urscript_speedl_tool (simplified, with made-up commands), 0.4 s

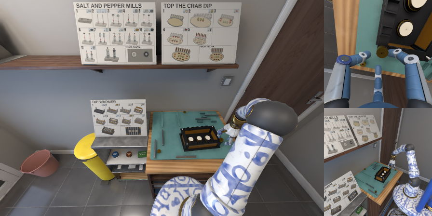R 432 647 420, -1 100 1, 23 -1 97, 43, tips 0 -28 146, 28 16 148, -24 14 147. Base. Camera 754, 0 65 76, 100 0 0

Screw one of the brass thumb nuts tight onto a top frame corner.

speedl(in_tool([-0.034, -0.043, 0.001, 0.00, 0.00, 0.00]), a=5)
rq_move(206)
set_thumb([0.000, 0.000, 0.000])
set_index([-0.007, -0.002, -0.002])
set_middle([0.000, 0.000, 0.000])
set_base([0.000, 0.000, 0.000])
